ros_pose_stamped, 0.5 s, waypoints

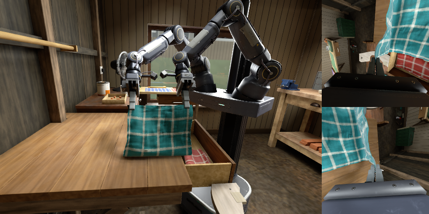R 715 -19 987, 37 54 -75, 42 62 66, 2. L 542 101 996, 37 54 -75, -43 -62 -66, 2. Base. Camera 987 471 1156, -62 -73 -28, -77 64 4
right_pose: {position: {x: 0.7149, y: -0.0194, z: 0.9871}, orientation: {x: 0.274, y: 0.895, z: 0.336, w: 0.103}}
right_gripper: {position: 0.0019}
left_pose: {position: {x: 0.5417, y: 0.1011, z: 0.9956}, orientation: {x: -0.894, y: 0.277, z: -0.104, w: 0.336}}
left_gripper: {position: 0.0019}
base: {forward: 0.0000, left: 0.0000, turn_left: 0.000}

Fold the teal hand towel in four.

right_pose: {position: {x: 0.6987, y: -0.0444, z: 0.9662}, orientation: {x: 0.274, y: 0.896, z: 0.335, w: 0.102}}
right_gripper: {position: 0.0000}
left_pose: {position: {x: 0.5260, y: 0.0778, z: 0.9736}, orientation: {x: -0.895, y: 0.277, z: -0.103, w: 0.335}}
left_gripper: {position: 0.0000}
base: {forward: 0.0000, left: -0.0001, turn_left: 0.000}
